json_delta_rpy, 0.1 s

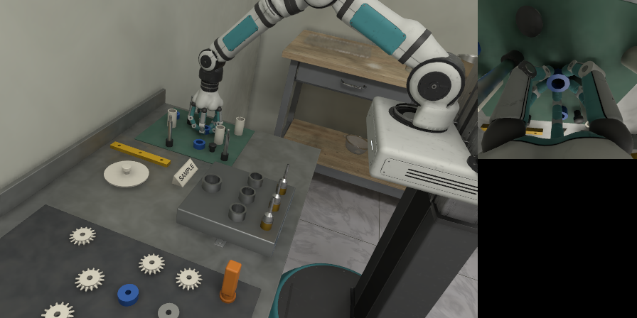R 669 -148 21, 0 0 -100, -68 73 0, 33, tips 0 -23 147, 24 -7 146, 15 21 147, -15 20 146, -22 -7 146. Base. Camera 329 923 638, 15 -82 -54, -95 -27 15

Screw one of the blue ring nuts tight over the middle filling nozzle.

{"arm": {"position": {"x": 0.1, "y": -0.9, "z": 9.7}, "grip": 0.12}}
